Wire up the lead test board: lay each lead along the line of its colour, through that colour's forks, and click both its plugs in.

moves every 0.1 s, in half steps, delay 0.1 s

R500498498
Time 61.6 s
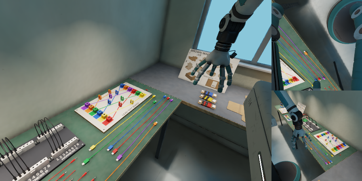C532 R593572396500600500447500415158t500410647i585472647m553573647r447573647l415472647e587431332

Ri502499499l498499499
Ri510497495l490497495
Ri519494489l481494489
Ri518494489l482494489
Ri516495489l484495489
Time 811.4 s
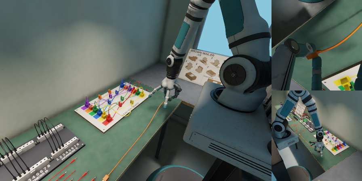C532 R557624428504600497420505560080t500484646i612464629m568593631r492511647l404469641e569467394

R443446542502492502500
R444446540502492502500
R444448540500494500500
R443448542500494500500
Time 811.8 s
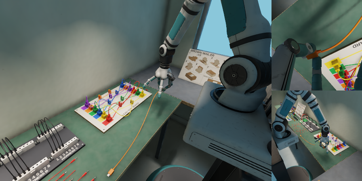C532 R545612439503600498417504555080t500484646i612464629m568593631r492511647l404469641e567465390

R443450544502494502500
R443454544502494502500
R439464548500494502500
R434476551500494502500
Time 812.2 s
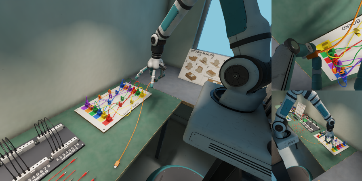C532 R532602449503600498414503551080t500484646i612464629m568593631r492511647l404469641e564465388

R432488551502494502500
R434496553502494502500
R434498553502494502500
R434498553502494502500
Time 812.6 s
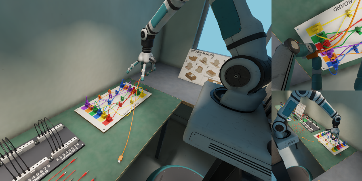C532 R517599460502600499412503547080t500484646i612464629m568593631r492511647l404469641e558471394

R432498553502492502500
R434502555502492502500
R442518556502494502500
R452534555502494502500
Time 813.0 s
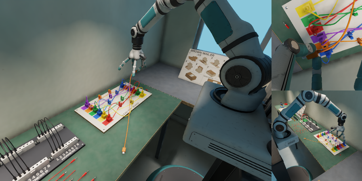C532 R502599473502600499409502542080t500484646i612464629m568593631r492511647l404469641e550482402

R466552553500494502500
R479564548500494502500
R485572547502494502500
R486572541504496502500
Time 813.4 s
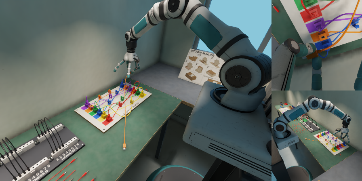C532 R494610485501600499408501538080t500484646i612464629m568593631r492511647l404469641e544498411

R487576525502496502500
R487578505
R490572495
R495556493
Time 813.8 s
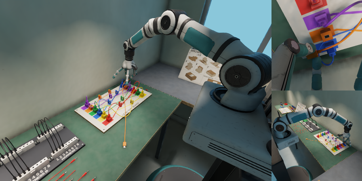C532 R490627490500600499407501536080t500484646i612464629m568593631r492511647l404469641e540515417

R499530494
hold
hold
hold
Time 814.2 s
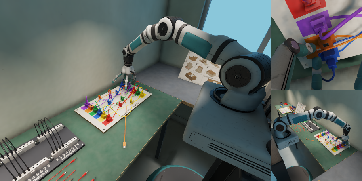C532 R489635490500600500407500536080t500484646i612464629m568593631r492511647l404469641e539520417

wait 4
R502496496
hold
R500498498
hold
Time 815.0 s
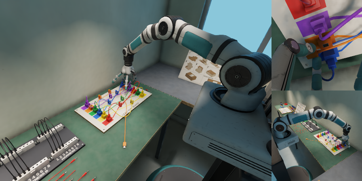C532 R490635489500600500407500536080t500484646i612464629m568593631r492511647l404469641e539520417

R500504500500504500500t500500502r501498500
R500514500500514500500t500500503r501497499
R500520500500516500500r502496499
R500516500t500502501r502495498
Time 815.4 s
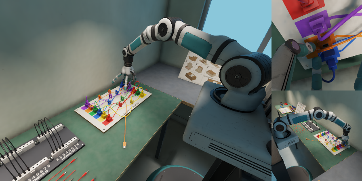C532 R489637490500600500408500540081t500482648i612464629m568593631r492511648l404469641e539522417

R500512500t500504498r502495497
R500508498t500506495
R500508498
R500508498t500503496r500501500
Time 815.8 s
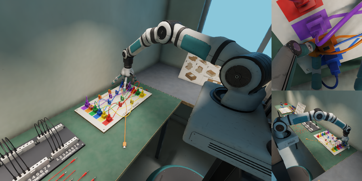C532 R489639490500600500410500543080t500482648i612464629m568593631r493509647l404469641e539524418

R502508496t500503496
hold
Rt500502499r501497498
Rt500502502r501494498
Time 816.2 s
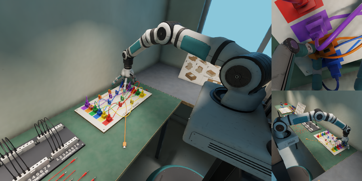C532 R489641490500600500410500543081t500484644i612464629m568593631r492512647l404469641e539525418

Rt500504502r502492497
hold
hold
R500494498t500499499r502498499
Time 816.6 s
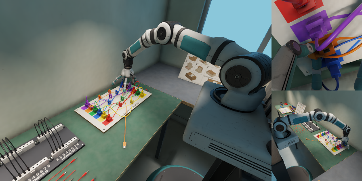C532 R489641490500600500410500543080t500485647i612464629m568593631r492511648l404469641e539525418

R500490498500498500500t500498498r503497498
Rt500498497r504495497
Rt500500497r504494496
Rt500502497r503494495
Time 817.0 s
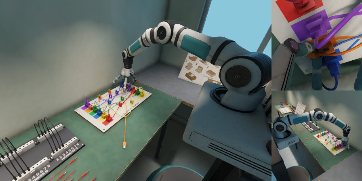C532 R489640490500600500409500542081t500482646i612464629m568593631r493511647l404469641e539524418

Rt500505499r502494496
hold
Rt500507501r506490494
Rt500511500r508487491
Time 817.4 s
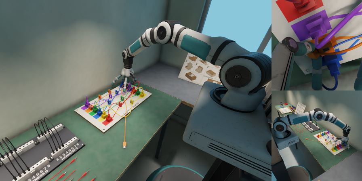C532 R489640490500600500409500542080t500482646i612464629m568593631r494509645l404469641e539524418

hold
Rt500512499r506488491
Rt500515496
Rt500521491
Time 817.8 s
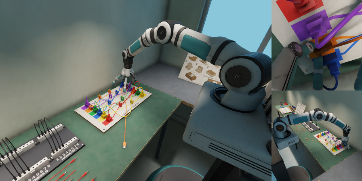C532 R489640490500600500409500542079t500483651i612464629m568593631r497509645l404469641e539524418

Rt500526484
hold
Rt500503496
R500498498t500500496
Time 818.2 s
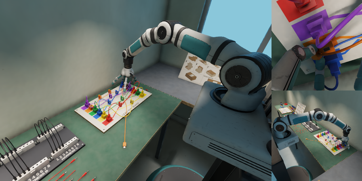C532 R489640490500600500409500542078t500490648i612464629m568593631r498516646l404469641e539524418

Rt500500496
Rt500508492
Rt500515491
Rt500520491
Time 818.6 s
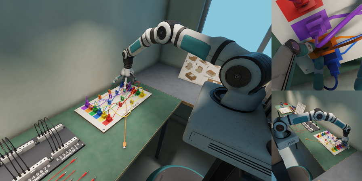C532 R489640490500600500409500542079t500482647i612464629m568593631r499509643l404469641e539524418

hold
hold
hold
R500492504
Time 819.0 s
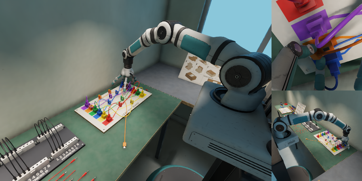C532 R489640490500600500409500542078t500487647i612464629m568593631r500513644l404469641e539524418

R497484508
R494468501
R489458489
R479458474
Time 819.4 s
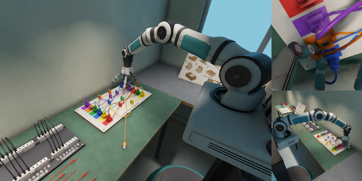C532 R488637491500600500409500542078t500488647i612464629m568593631r500514645l404469641e539523418

R468468460
R464484458
R468498460
R477510471
